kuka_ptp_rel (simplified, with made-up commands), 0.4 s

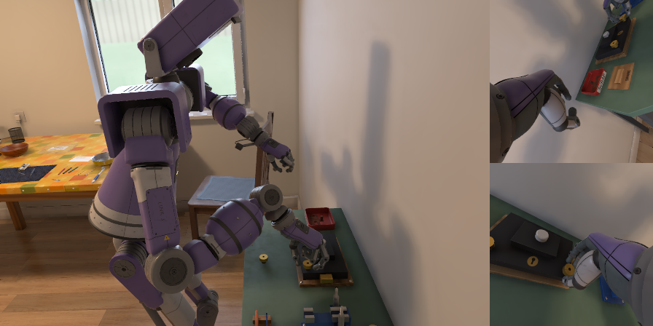R joints 19 28 -27 124 -3 -87 51, 402 -180 60, 0 -1 -100, 96 -28 0, 30, tips 15 24 124, 24 69 125, 6 69 125, -10 43 56. L joints 15 83 -32 131 22 -26 30, 390 248 138, 34 6 -94, -71 67 -22, 10, tips 18 -29 107, 18 -64 108, 6 -44 74, -10 -41 66. Torso joints 493. Base. Camera 266 -961 686, -2 92 -38, 100 -1 -6

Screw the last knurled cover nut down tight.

R: PTP_REL {A1 7.41, A2 20.15, A3 -5.12, A4 -6.38, A5 42.14, A6 27.59, A7 -42.20}
R: GRIP(30.6)
R: SET_middle({middle_x 1.0, middle_y 1.3, middle_z 0.0})
R: SET_ring({ring_x 0.0, ring_y -1.4, ring_z 6.6})
L: PTP_REL {A1 -0.03, A2 0.05, A3 0.00, A4 -0.05, A5 -0.01, A6 0.10, A7 0.03}
